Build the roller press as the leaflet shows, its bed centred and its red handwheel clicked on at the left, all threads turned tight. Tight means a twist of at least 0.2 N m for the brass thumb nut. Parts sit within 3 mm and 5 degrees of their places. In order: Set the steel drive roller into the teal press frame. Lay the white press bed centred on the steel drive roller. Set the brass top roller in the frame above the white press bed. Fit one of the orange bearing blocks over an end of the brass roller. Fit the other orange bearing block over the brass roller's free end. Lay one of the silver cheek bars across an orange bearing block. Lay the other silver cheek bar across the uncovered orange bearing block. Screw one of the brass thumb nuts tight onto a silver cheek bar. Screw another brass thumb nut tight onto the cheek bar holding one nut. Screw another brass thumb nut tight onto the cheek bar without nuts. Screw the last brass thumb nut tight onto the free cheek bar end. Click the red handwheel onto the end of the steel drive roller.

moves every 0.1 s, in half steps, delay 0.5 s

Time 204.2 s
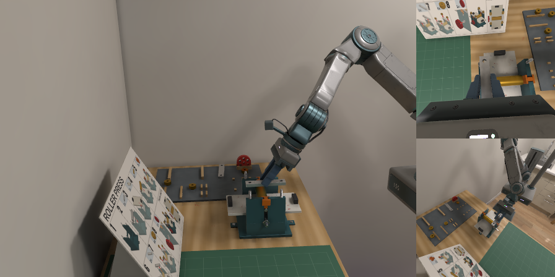C521 R532642534443582498496500600021e615555597

R499508497
R500510500
R501512498
R501510498
R500510500
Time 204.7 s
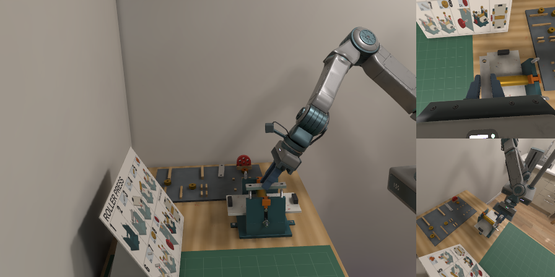C521 R532644530443582498497500600021e613556595

R502512501
R502512501
R500512500
R500512500
R500510500
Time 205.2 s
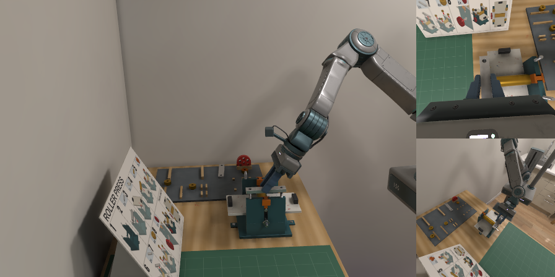C521 R531646530443582498497500600021e612557595

R500510500
R500510500
R500510500
hold
hold
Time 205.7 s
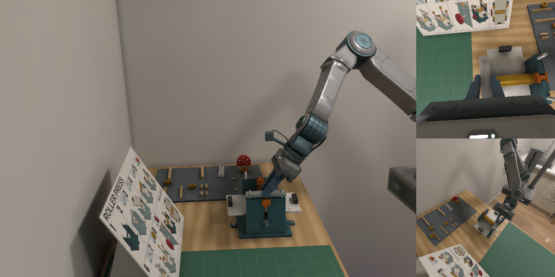C521 R532650530444583498497500600021e610558594

hold
R500502500498500499514
hold
hold
hold
